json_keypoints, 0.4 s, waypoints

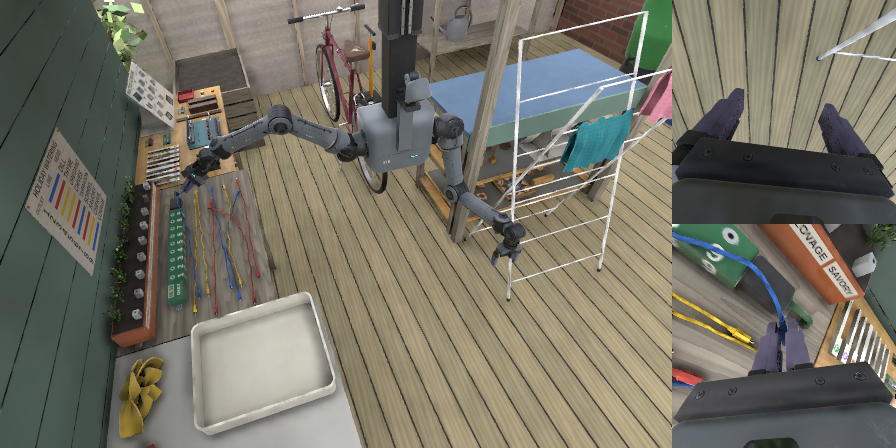R 4 -991 876, -7 -71 -70, -55 -56 62, 11. L 495 392 442, 0 0 -100, 0 100 0, 94. Base. Camera 1424 -513 1976, -67 9 -74, 22 97 -9
{"right": {"points": [12.3, -906.5, 960.3, 12.9, -982.4, 866.0, -4.4, -1000.2, 885.4]}, "left": {"points": [495.0, 392.3, 561.9, 494.9, 449.5, 442.0, 495.0, 335.5, 441.9]}, "base": [0.0, 0.0, 0.000]}

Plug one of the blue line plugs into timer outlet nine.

{"right": {"points": [52.3, -882.7, 951.2, 62.8, -988.5, 894.6, 45.2, -992.8, 903.0]}, "left": {"points": [494.4, 392.0, 562.1, 494.4, 449.0, 442.1, 494.4, 335.0, 442.1]}}
